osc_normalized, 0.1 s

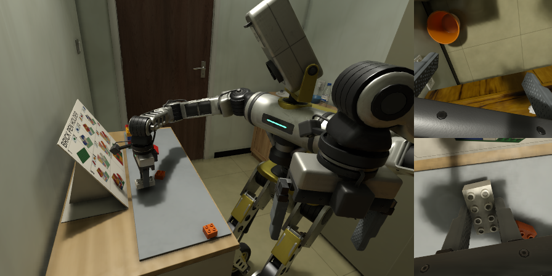R 458 -245 844, 0 0 -100, -14 -99 0, 30. L 400 300 1075, 0 0 -100, -75 66 0, 110. Base. Camera 677 380 1331, -55 -71 -43, -81 59 6

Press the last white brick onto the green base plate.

[-0.026, -0.102, 0.061, 0.000, 0.000, -0.007, 1.00, 0.000, 0.000, 0.000, 0.000, 0.000, 0.000, -1.00, 0.000, 0.000, 0.000]
